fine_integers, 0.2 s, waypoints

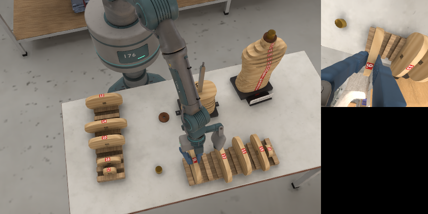R 716 112 135, 25 -2 -97, 6 100 -1, 17. Base. Camera 1059 -86 1283, -47 10 -88, 29 96 -5
71592,11201,13507,926,28837,-202,1735,0,0,0

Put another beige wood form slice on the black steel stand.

71352,11414,19368,1224,28692,158,42,13,-22,-1
